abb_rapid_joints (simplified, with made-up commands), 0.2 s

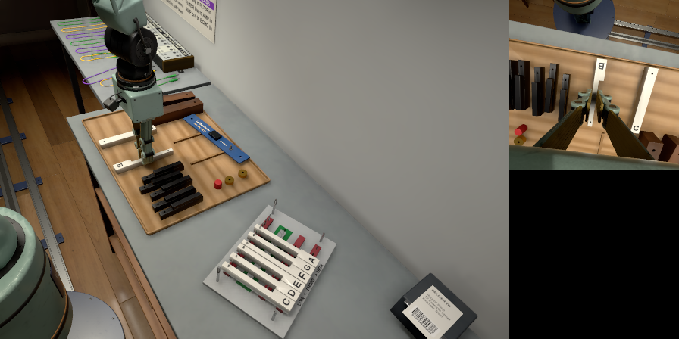R joints -14 24 143 0 12 18, 474 109 38, 1 0 -100, 8 100 0, 11. Torso joints 25. Base. Camera 142 -604 732, 55 48 -69, 74 -66 13
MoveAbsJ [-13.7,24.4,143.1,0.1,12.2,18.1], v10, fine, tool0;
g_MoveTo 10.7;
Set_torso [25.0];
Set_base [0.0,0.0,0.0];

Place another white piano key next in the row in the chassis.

MoveAbsJ [-13.6,23.1,142.7,0.3,14.1,17.8], v30, fine, tool0;
g_MoveTo 7.4;
Set_base [0.0,0.1,0.0];
